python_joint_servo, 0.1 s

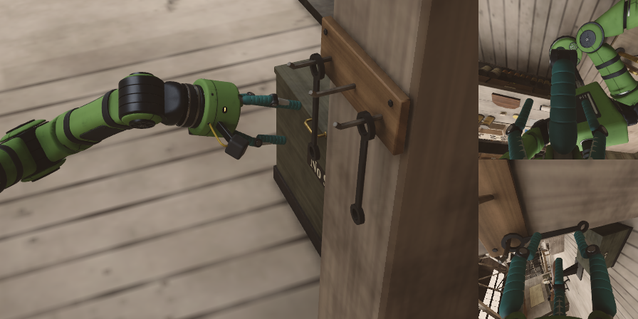R joints 63 -16 55 122 148 75 20, 498 -535 1289, 66 -65 -38, -58 -12 -80, 60. L joints 139 8 -90 78 137 -105 77, 348 -25 1429, 0 0 -100, 0 -100 0, 102. Torso joints 880. Camera -316 -883 1940, 68 36 -64, 43 -90 -4
right.servo_j([1.097, -0.271, 0.957, 2.137, 2.585, 1.307, 0.346])
right.gripper.move(0.060)
left.servo_j([2.428, 0.139, -1.575, 1.362, 2.398, -1.829, 1.336])
left.gripper.move(0.102)
torso.move(0.880)

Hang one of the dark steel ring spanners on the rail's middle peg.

right.servo_j([1.107, -0.242, 0.968, 2.076, 2.592, 1.279, 0.362])
left.servo_j([2.427, 0.137, -1.575, 1.359, 2.397, -1.829, 1.334])
